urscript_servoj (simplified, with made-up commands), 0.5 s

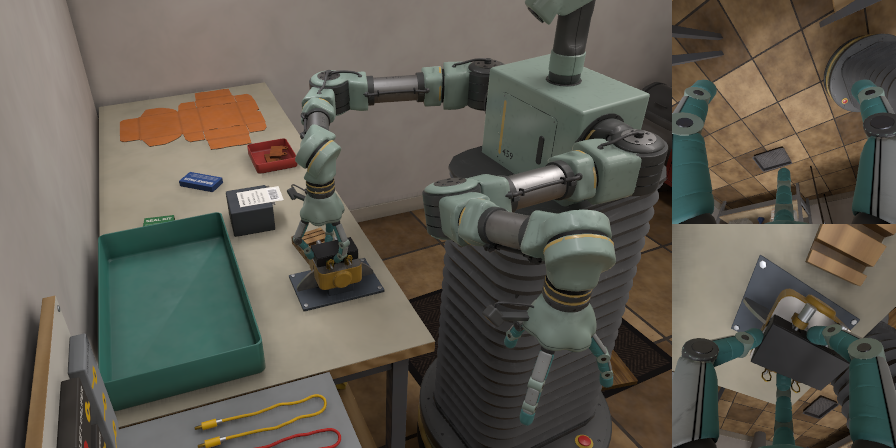R joints 89 31 -93 97 -123 103 41, 523 -120 104, 0 2 -100, -99 13 1, 54, tips 0 -33 146, 31 18 146, -32 18 146. L joints 88 -9 69 105 32 142 119, 425 459 218, 0 0 -100, 0 -100 0, 142, tips 0 82 147, 71 -41 147, -71 -41 147. Torso joints 341. Base. Camera 942 894 903, -34 -76 -55, -90 43 -4
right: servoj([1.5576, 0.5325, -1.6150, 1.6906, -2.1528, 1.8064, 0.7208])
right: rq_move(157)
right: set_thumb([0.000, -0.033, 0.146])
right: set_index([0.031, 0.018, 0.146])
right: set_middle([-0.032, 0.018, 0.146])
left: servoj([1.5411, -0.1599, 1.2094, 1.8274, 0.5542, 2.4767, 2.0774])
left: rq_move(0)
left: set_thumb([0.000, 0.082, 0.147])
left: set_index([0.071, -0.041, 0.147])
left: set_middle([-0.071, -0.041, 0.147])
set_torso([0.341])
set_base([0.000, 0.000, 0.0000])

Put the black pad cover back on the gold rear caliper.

right: servoj([1.5568, 0.5329, -1.6146, 1.6911, -2.1532, 1.8052, 0.7215])
right: rq_move(139)
right: set_thumb([0.000, -0.038, 0.146])
right: set_index([0.035, 0.020, 0.146])
right: set_middle([-0.036, 0.021, 0.147])
set_base([0.000, 0.000, 0.0001])
